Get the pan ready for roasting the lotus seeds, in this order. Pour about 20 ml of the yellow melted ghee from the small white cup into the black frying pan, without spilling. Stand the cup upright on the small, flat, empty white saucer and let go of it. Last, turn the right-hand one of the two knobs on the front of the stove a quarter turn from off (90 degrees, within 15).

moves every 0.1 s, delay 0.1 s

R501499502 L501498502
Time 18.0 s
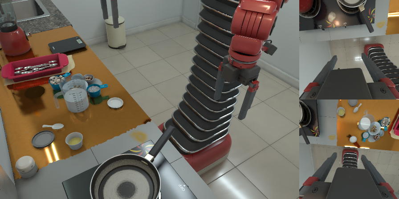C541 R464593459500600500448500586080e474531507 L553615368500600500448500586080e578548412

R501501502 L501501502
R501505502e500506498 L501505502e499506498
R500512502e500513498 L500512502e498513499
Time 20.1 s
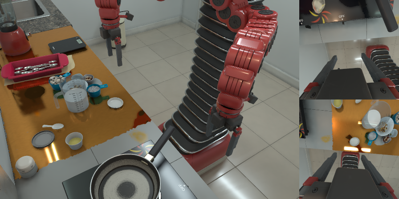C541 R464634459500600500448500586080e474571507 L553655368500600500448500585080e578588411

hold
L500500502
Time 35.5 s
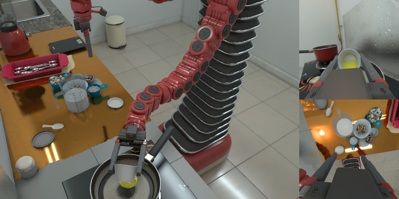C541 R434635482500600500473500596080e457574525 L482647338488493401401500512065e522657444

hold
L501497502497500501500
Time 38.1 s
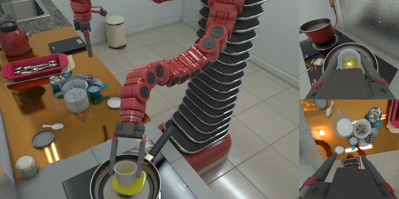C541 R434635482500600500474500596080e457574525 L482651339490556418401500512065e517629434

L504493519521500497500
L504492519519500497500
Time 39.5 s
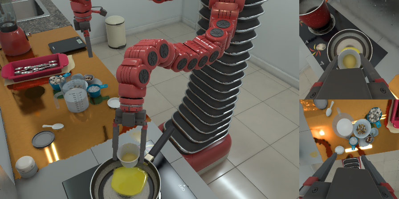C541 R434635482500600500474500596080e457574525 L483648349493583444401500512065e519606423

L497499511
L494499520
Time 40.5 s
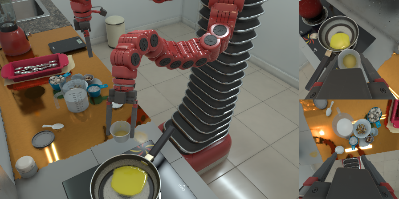C541 R434635482500600500474500596080e457574525 L474650376491583444401500516065e509615447

L483515571500503499500
L485518570500503499500
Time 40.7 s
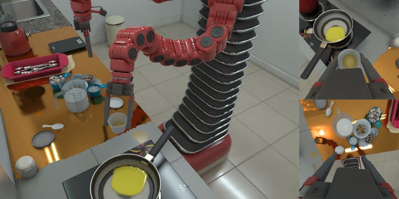C541 R433635482500600500474500596080e457574525 L471651387490583445401499517065e506618459

L487523569500503499500
L489526567500503499500e494524563
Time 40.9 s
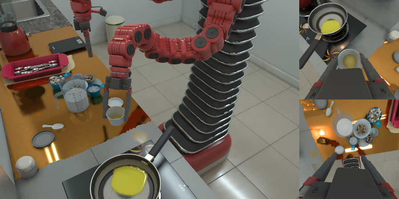C541 R433635482500600500473500596080e457574525 L468654398489583445402500519065e502621470

L490530567500503499500
L490530566500503499500
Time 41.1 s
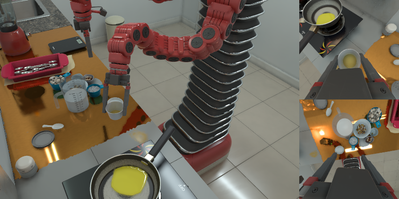C541 R434635482500600500473500596080e457573525 L466659409488583445402500521065e501624481

L491529566500503500500
L491526567500503500500
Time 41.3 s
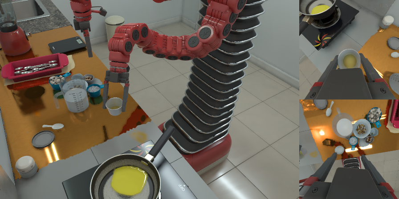C541 R433635482500600500474500596080e457573525 L464664419487583445403500522065e501628491

L491522568500502500500
L491519568
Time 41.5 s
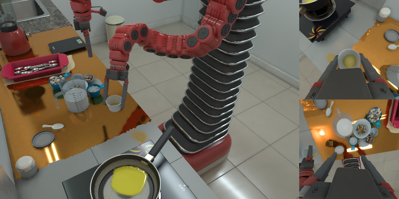C541 R433635482500600500474500596080e457573525 L462668430486583446403500525065e502631500

L491516566
L492515560500501500500
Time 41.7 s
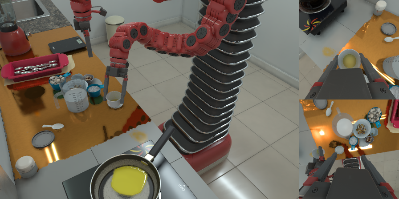C541 R433635482500600500474500596080e457573525 L459673444486583446403500525065e505634512

L493517552
L495520542
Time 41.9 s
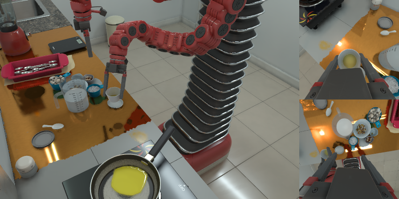C541 R433635482500600500474500596080e457573525 L458674451486583446403500525065e505635516

L496524533
L498525522
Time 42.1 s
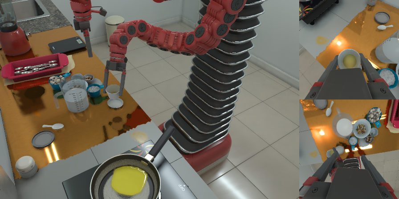C541 R433635482500600500474500596080e457573525 L456678459485583446403500526065e507637520

L500523514
L501518507
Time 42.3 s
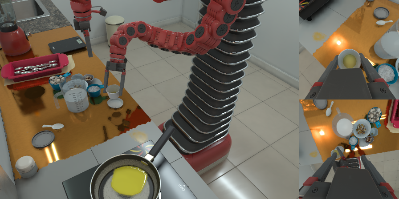C541 R433635482500600500474500596080e457573525 L456682464486583445403500526065e508639522

L501512503
L500507501
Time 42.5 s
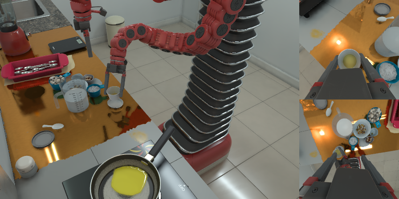C541 R433635482500600500473500596080e457573525 L456686465486583446403501526065e509641523

L500502500
hold
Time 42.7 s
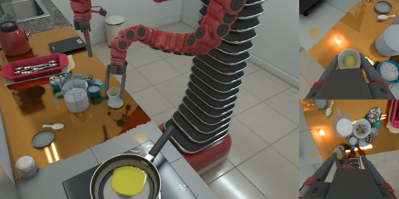C541 R433635482500600500474500596080e457573525 L456687465486583446403501526065e509642523

hold
hold
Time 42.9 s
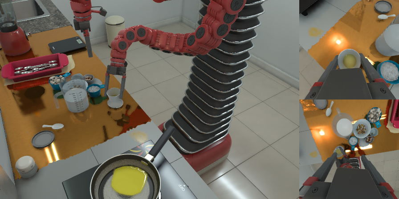C541 R433635482500600500474500596080e457573525 L455688465486583446403500526065e509642523

hold
L501499499
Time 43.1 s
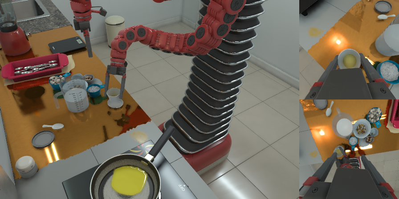C541 R433635482500600500474500596080e457573525 L455688465486583446403500526065e509642523

hold
hold
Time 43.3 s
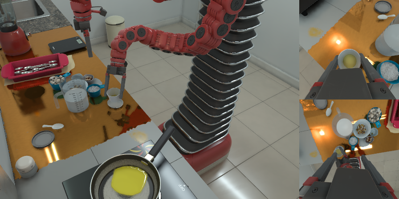C541 R433635482500600500474500596080e457573525 L455688465486583446403500526065e509642523

L502502498
L502506498
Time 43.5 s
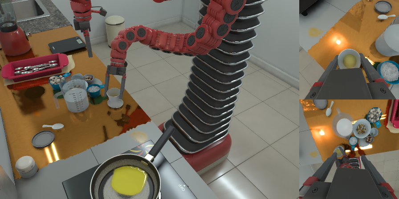C541 R433635482500600500473500596080e457573525 L455688465486583446403500526065e509642522

L502510498
L502512499
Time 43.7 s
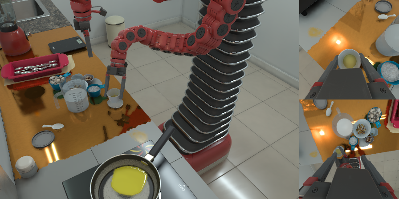C541 R433635482500600500474501596080e457573525 L456688465486583446403500526065e509643522

L502512500
L502511500
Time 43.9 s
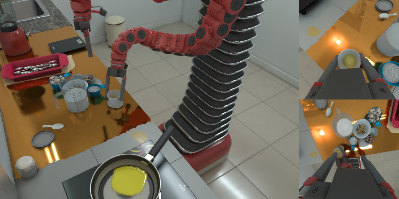C541 R433635482500600500474500596080e457573525 L456690464485583446403500526065e510644522

L502509501
L502507500
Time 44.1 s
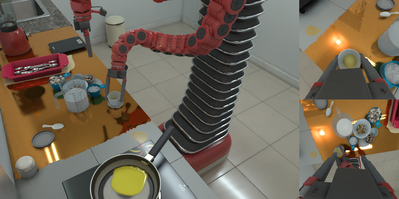C541 R433635482500600500474500596080e457573525 L456693464485583446403500526065e510645522

L502505500
L501503500
